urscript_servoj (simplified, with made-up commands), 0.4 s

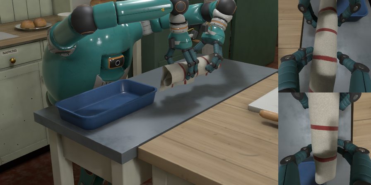R joints 140 54 -87 78 115 -90 58, 575 -78 99, 1 11 -99, 100 -5 0, 58, tips 0 -37 145, 12 38 147, -12 37 147. L joints 125 58 -70 80 -59 76 -131, 585 27 100, -2 -56 -83, -100 5 0, 58, tips 0 38 146, 12 -37 147, -12 -36 147. Torso joints 321. Base. Camera 1376 -1103 521, -65 67 -36, 72 70 -2
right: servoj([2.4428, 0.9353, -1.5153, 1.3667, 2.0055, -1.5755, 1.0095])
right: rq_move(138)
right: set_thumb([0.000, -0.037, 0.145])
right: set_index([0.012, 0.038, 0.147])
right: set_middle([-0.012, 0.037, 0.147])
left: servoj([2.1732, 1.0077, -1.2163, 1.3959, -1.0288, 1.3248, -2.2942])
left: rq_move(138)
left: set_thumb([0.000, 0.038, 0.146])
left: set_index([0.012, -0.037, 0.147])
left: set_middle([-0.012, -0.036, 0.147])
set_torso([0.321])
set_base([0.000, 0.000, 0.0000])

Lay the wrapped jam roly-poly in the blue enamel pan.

right: servoj([2.4430, 1.1481, -1.5038, 1.4968, 2.0088, -1.6259, 0.9126])
right: rq_move(167)
right: set_thumb([0.000, -0.028, 0.144])
right: set_index([0.012, 0.030, 0.145])
right: set_middle([-0.012, 0.029, 0.145])
left: servoj([2.2546, 0.8562, -1.2391, 1.3864, -1.0757, 1.2634, -2.1171])
left: rq_move(168)
left: set_thumb([0.000, 0.028, 0.144])
left: set_index([0.012, -0.029, 0.146])
left: set_middle([-0.012, -0.029, 0.146])
